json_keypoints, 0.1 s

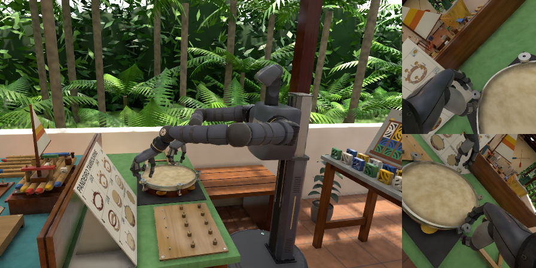R 534 -32 67, 5 2 -100, 92 39 5, 34, tips 15 23 124, 23 71 125, 6 72 126, -10 40 66, -22 39 60. L 698 186 91, 0 0 -100, -99 13 0, 38, tips 15 -20 125, 24 -74 126, 6 -73 125, -10 -40 66, -22 -39 60. Base. Camera 652 1300 581, -17 -95 -26, -99 17 4
{"right": {"points": [528.8, -34.7, 186.5, 509.6, -42.6, 65.3, 559.1, -21.8, 68.0], "thumb": [14.8, 22.5, 123.9], "index": [23.4, 70.7, 124.9], "middle": [6.4, 71.8, 125.7], "ring": [-10.1, 40.1, 66.0], "little": [-21.8, 39.4, 59.5]}, "left": {"points": [697.6, 186.2, 211.4, 669.2, 189.5, 91.3, 726.7, 182.1, 91.5], "thumb": [15.0, -20.2, 124.6], "index": [23.8, -73.7, 125.5], "middle": [6.0, -72.7, 125.1], "ring": [-9.8, -40.5, 66.0], "little": [-21.6, -39.0, 59.5]}, "base": [0.0, 0.0, 0.000]}

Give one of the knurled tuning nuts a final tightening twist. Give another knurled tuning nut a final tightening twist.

{"right": {"points": [528.7, -34.5, 186.8, 519.6, -38.3, 66.1, 549.0, -25.9, 67.7], "thumb": [14.8, 33.3, 123.9], "index": [23.4, 59.8, 124.9], "middle": [6.5, 58.3, 125.2], "ring": [-10.1, 40.1, 66.2], "little": [-21.6, 39.5, 59.5]}, "left": {"points": [696.0, 185.4, 206.7, 676.6, 187.7, 85.6, 727.3, 181.1, 88.1], "thumb": [15.0, -24.1, 124.1], "index": [23.8, -71.8, 125.5], "middle": [6.0, -71.8, 125.1], "little": [-21.4, -39.0, 59.6]}}
